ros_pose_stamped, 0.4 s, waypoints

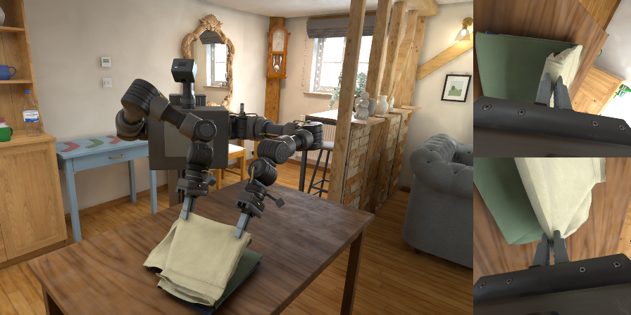R 534 -21 132, 30 -22 -93, 69 -62 37, 8. L 670 133 129, 46 -42 -78, 58 -53 62, 7. Base. Camera 1491 -34 612, -94 17 -28, 17 98 3
right_pose: {position: {x: 0.5341, y: -0.0208, z: 0.1317}, orientation: {x: 0.896, y: 0.401, z: 0.094, w: 0.165}}
right_gripper: {position: 0.0077}
left_pose: {position: {x: 0.6700, y: 0.1329, z: 0.1290}, orientation: {x: 0.864, y: 0.380, z: 0.133, w: 0.303}}
left_gripper: {position: 0.0075}
base: {forward: 0.0000, left: 0.0000, turn_left: 0.000}

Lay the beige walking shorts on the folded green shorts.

right_pose: {position: {x: 0.5286, y: -0.0161, z: 0.1234}, orientation: {x: 0.896, y: 0.401, z: 0.093, w: 0.164}}
right_gripper: {position: 0.0046}
left_pose: {position: {x: 0.6641, y: 0.1385, z: 0.1207}, orientation: {x: 0.864, y: 0.380, z: 0.132, w: 0.301}}
left_gripper: {position: 0.0041}
base: {forward: -0.0003, left: 0.0000, turn_left: 0.000}
